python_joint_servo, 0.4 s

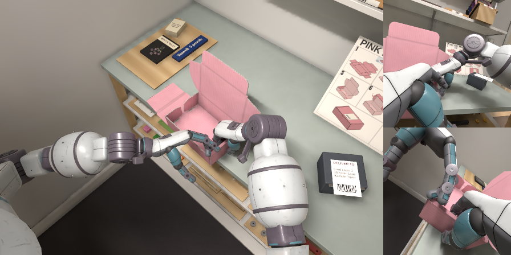R joints 92 20 -57 83 82 -76 -42, 770 81 822, 3 1 -100, -3 100 1, 6, tips 22 48 153, 30 75 153, 6 74 154. L joints 47 47 -27 132 31 -45 72, 650 79 888, 25 -73 -64, -96 -9 -27, 87, tips 21 2 153, 29 -118 155, 1 -92 151. Torso joints 354. Base. Camera 339 -284 1780, 35 45 -82, 72 -69 -7
right.servo_j([1.611, 0.352, -0.997, 1.453, 1.428, -1.321, -0.726])
right.gripper.move(0.006)
right.move_thumb(0.022, 0.048, 0.153)
right.move_index(0.030, 0.075, 0.153)
right.move_middle(0.006, 0.074, 0.154)
left.servo_j([0.824, 0.816, -0.468, 2.305, 0.546, -0.792, 1.251])
left.gripper.move(0.087)
left.move_thumb(0.021, 0.002, 0.153)
left.move_index(0.029, -0.118, 0.155)
left.move_middle(0.001, -0.092, 0.151)
torso.move(0.354)
base.move(0.000, 0.000, 0.000)

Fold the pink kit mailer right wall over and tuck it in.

right.servo_j([1.604, 0.348, -1.011, 1.437, 1.412, -1.316, -0.738])
right.gripper.move(0.000)
right.move_thumb(0.022, 0.054, 0.151)
right.move_index(0.030, 0.076, 0.154)
right.move_middle(0.006, 0.073, 0.154)
left.servo_j([0.828, 0.813, -0.469, 2.296, 0.546, -0.804, 1.256])
left.gripper.move(0.098)
left.move_index(0.028, -0.117, 0.155)
left.move_middle(0.002, -0.116, 0.155)
